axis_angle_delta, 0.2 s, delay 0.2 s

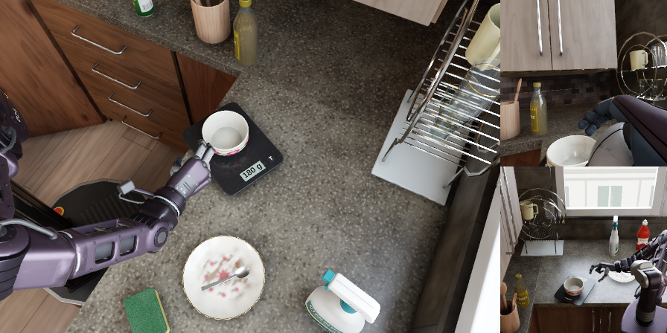R 383 -330 135, 41 72 -56, 90 -20 40, 50, tips 12 8 104, 20 70 105, 6 70 105, -8 34 55, -18 33 50. Camera 266 -720 865, 25 36 -90, 81 -58 -1

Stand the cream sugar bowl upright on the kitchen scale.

position: -0.1 -0.1 0.1; rotation: 0.08 0.67 0.74 0.7; gripper: 5.0; thumb: 0.0 -0.1 0.0; index: 0.1 0.0 0.0; middle: 0.0 0.0 0.0; ring: 0.0 0.0 0.0; little: 0.0 0.0 0.0
